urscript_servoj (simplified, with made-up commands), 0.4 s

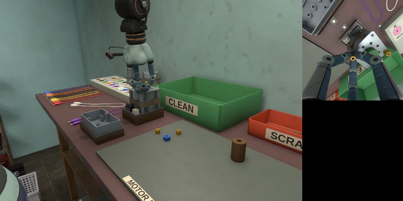R joints -15 21 111 5 33 -3, 460 142 122, 12 11 -99, 96 23 14, 8, tips 0 -12 147, 11 7 147, -9 7 147. Torso joints 288. Base. Camera 93 -427 300, 55 77 -31, 80 -59 -5
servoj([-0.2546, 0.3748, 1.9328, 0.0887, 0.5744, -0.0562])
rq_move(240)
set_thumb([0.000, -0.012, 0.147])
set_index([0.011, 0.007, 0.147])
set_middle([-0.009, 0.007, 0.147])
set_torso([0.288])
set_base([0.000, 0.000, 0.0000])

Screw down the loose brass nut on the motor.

servoj([-0.2527, 0.3710, 1.9387, 0.1044, 0.5692, 0.8842])
rq_move(255)
set_thumb([0.000, -0.002, 0.142])
set_index([-0.002, -0.001, 0.140])
set_middle([0.002, -0.004, 0.139])
set_base([0.000, 0.000, 0.0001])
